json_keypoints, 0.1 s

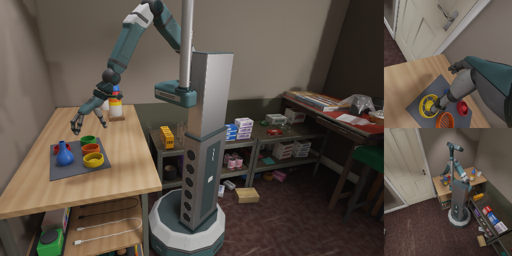R 115 558 1012, 0 0 -100, 12 99 0, 96, tips 15 -12 123, 21 106 124, 4 106 125. Base. Camera -735 936 1403, 57 -72 -40, -76 -64 6
{"arm": {"points": [115.2, 558.4, 1131.6, 108.2, 500.7, 1011.7, 122.5, 615.9, 1011.6], "thumb": [15.0, -12.0, 123.1], "index": [21.2, 105.7, 124.2], "middle": [4.1, 106.4, 125.3]}, "base": [0.0, 0.0, 0.000]}

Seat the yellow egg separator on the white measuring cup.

{"arm": {"points": [115.2, 558.7, 1111.4, 108.2, 501.0, 991.5, 122.5, 616.1, 991.3], "index": [21.2, 105.6, 124.3], "middle": [4.0, 106.3, 125.3]}}
